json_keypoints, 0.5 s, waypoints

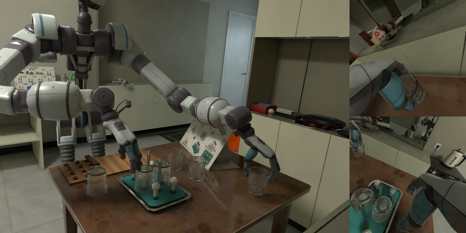R 660 18 162, -4 17 -98, 100 6 -3, 91, tips 21 3 153, 33 113 154, 9 114 155. L 887 500 106, 0 -3 -100, -76 -65 2, 69, tips 22 -13 153, 33 -103 155, 8 -101 154. Base. Camera 1494 -330 572, -81 53 -24, 53 85 7
{"right": {"points": [665.3, -1.8, 279.7, 604.8, 15.1, 163.4, 715.4, 21.5, 159.6], "thumb": [21.5, 2.5, 153.4], "index": [33.2, 113.5, 154.4], "middle": [9.4, 114.2, 154.5]}, "left": {"points": [887.0, 504.1, 225.6, 852.8, 471.2, 106.6, 920.3, 529.6, 104.6], "thumb": [21.8, -12.6, 153.5], "index": [33.1, -103.1, 154.6], "middle": [8.4, -101.5, 154.4]}, "base": [0.0, 0.0, 0.000]}

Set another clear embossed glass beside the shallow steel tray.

{"right": {"points": [722.7, -69.4, 298.0, 655.3, 16.0, 222.7, 765.3, 12.7, 203.4], "thumb": [21.5, 1.8, 153.4], "index": [33.2, 113.3, 154.4], "middle": [9.3, 114.7, 154.5]}, "left": {"points": [844.6, 454.2, 265.7, 821.5, 374.1, 171.7, 881.7, 413.3, 152.8], "thumb": [22.6, -36.7, 150.6], "index": [32.3, -91.1, 153.9], "middle": [8.2, -88.8, 151.7]}, "base": [0.1, 0.0, 0.000]}
